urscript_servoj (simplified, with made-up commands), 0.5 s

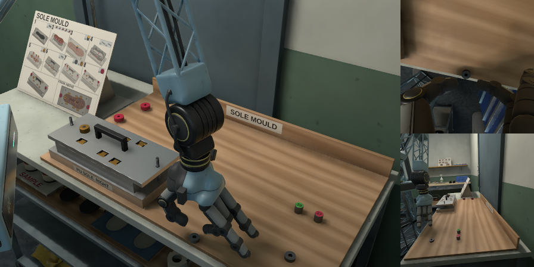R joints -26 41 -32 134 66 22 -19, 508 -15 54, -1 0 -100, 72 -69 0, 36, tips 0 -31 158, 30 122 160, 0 28 160, -30 125 157. Torso joints 599. Base. Camera 314 -640 729, 26 79 -55, 95 -32 0
servoj([-0.4569, 0.7174, -0.5522, 2.3407, 1.1448, 0.3883, -0.3271])
rq_move(194)
set_thumb([0.000, -0.031, 0.158])
set_index([0.030, 0.122, 0.160])
set_middle([0.000, 0.028, 0.160])
set_ring([-0.030, 0.125, 0.157])
set_torso([0.599])
set_base([0.000, 0.000, 0.0000])

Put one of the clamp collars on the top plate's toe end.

servoj([-0.4038, 0.7496, -0.4883, 2.3334, 1.2164, 0.3475, -0.3969])
rq_move(212)
set_thumb([0.000, -0.026, 0.158])
set_index([0.030, 0.125, 0.157])
set_middle([0.000, 0.022, 0.160])
set_base([0.000, 0.000, -0.0001])
